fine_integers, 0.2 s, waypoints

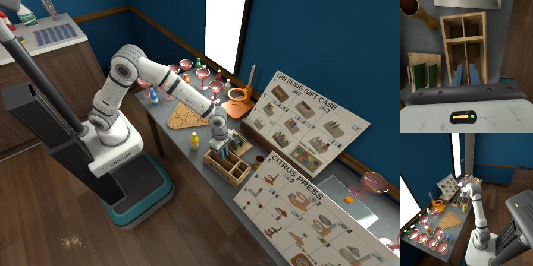R 399 -509 86, 3 -26 -96, -99 -11 0, 14. Base. Camera 8 -796 857, 40 47 -79, 77 -64 0
39943,-50930,8600,22013,-19680,2990,1438,0,0,0

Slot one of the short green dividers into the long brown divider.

42750,-50459,11675,21359,-19938,3200,1438,3,0,4
